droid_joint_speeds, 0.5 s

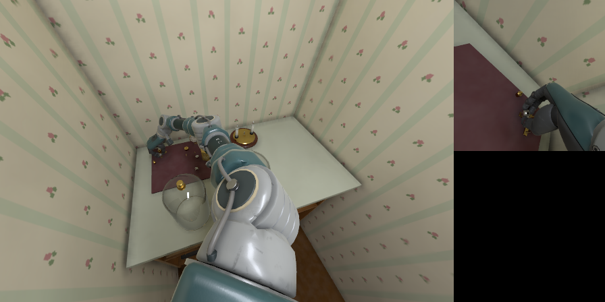R joints 55 52 -68 34 122 -51 -83, 603 -491 38, 6 -8 -99, 77 64 -1, 11, tips 15 32 125, 24 59 126, 6 58 125, -10 43 56, -22 42 51. Torso joints 816. Base. Head -73 49. Camera 77 -81 694, 20 -63 -75, -95 -30 0

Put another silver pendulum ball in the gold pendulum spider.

[-0.01, -0.09, 0.04, -0.17, 0.02, -0.03, -0.10, 1.00, 0.000, 0.000, 0.000, 0.000, 0.000, 0.000, 0.000, 0.000, 0.000, 0.000, 0.000, 0.000, 0.000, 0.000, 0.000, 0.000, 0.000, 0.000, 0.000, 0.00, 0.00]
